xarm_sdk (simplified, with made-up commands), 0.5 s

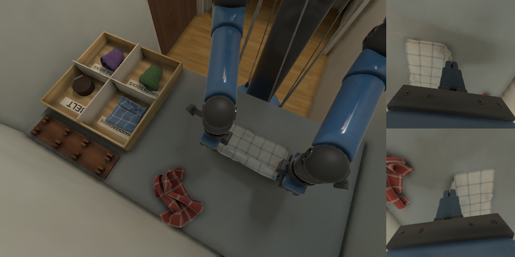R 473 -54 118, 0 0 -100, -100 0 0, 2. L 474 183 118, 0 1 -100, 100 0 0, 2. Base. Camera 664 9 731, -30 -22 -93, -50 86 -4
right.set_servo_cartesian([473.1, -53.7, 117.8, 179.8, 0.1, -90.0])
right.set_gripper_position(19)
left.set_servo_cartesian([473.6, 182.7, 117.6, -179.9, -0.3, 90.2])
left.set_gripper_position(19)
base.move(0.0, 0.0, 0.0)

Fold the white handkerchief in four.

right.set_servo_cartesian([439.8, -53.5, 85.6, 179.8, 0.1, -90.0])
right.set_gripper_position(0)
left.set_servo_cartesian([440.1, 182.8, 85.4, -180.0, -0.3, 90.2])
left.set_gripper_position(0)
base.move(0.0, -0.1, 0.0)
